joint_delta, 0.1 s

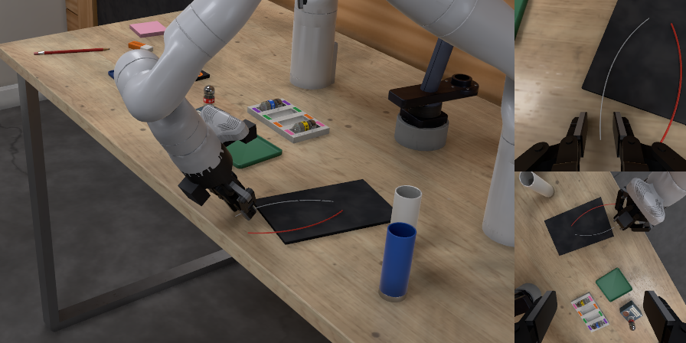R joints 53 23 11 73 -11 81 25, 376 53 334, -5 12 -99, 92 -39 -9, 85. L joints 16 59 1 76 -18 77 157, 452 121 28, -55 -16 -82, -28 96 0, 27. Camera 963 1149 731, -41 -77 -49, -89 45 4

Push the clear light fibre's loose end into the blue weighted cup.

L500500500500500500500473
